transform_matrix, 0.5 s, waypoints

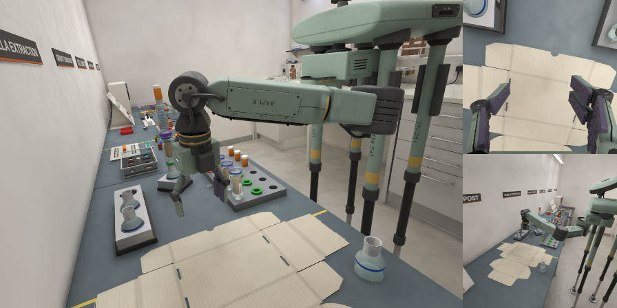R 731 187 912, 2 -10 -99, -98 -19 -1, 92. Base. Camera 831 650 1200, -34 -87 -36, -91 40 -8
matrix: 0.192 -0.981 0.025 0.731 -0.976 -0.194 -0.097 0.187 0.100 -0.005 -0.995 0.912; gripper: 0.092
base: 0.000 0.000 0.000

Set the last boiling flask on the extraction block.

matrix: -0.240 -0.970 -0.044 0.582 -0.956 0.244 -0.161 0.330 0.167 0.004 -0.986 0.904
